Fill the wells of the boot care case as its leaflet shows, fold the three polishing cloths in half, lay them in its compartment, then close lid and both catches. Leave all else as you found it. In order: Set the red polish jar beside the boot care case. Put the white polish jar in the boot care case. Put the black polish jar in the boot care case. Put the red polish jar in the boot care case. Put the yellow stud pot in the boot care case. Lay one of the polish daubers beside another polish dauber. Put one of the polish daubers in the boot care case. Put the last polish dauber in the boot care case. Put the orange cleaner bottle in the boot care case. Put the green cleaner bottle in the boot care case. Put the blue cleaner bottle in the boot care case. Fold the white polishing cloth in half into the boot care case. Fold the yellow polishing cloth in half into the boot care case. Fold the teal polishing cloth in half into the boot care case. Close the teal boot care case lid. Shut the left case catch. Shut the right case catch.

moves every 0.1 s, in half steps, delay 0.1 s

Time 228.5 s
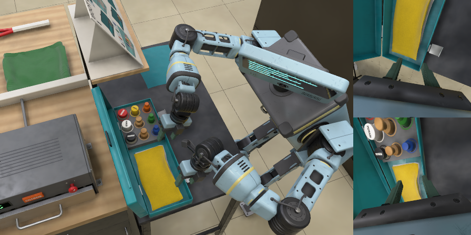C555 R506793428469594487587534535051e521741512 L524793382468594488587534535051e599748336

R540504537504500489500 L539502538504500489500e496490505
R553504550506500485500 L550502550506500485500e493490508
R556504558506500485500 L556504558507500482500e490490510
R552512566506500485500 L552510566507500482500
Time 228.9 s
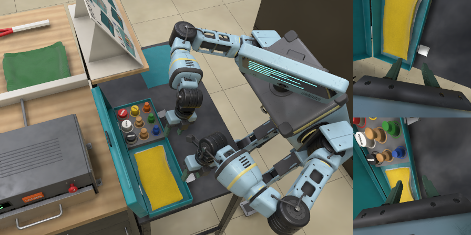C555 R514793435476596489589527536051e521741517 L532794389475596490590527536051e598747337

R546518571507500482500 L546516571506502485500
R540520573507502482500 L540520573506502485500
R539522576506502485500e507508562 L537520572506502485500
R538522574506502485500 L535520574505500486500
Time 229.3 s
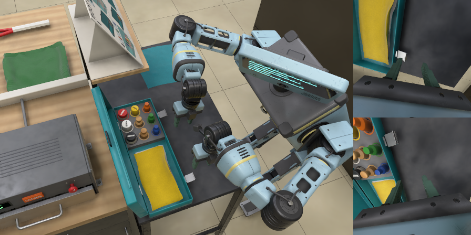C555 R524796449487599494592514536051e521744529 L542797403486599495592514536051e592747342

R535520574506502485500 L535522574505500486500
R532520566506500488500 L530520567505502486500
R526518555504500489500 L526516555504502489500
R516510535 L518510534502500493500
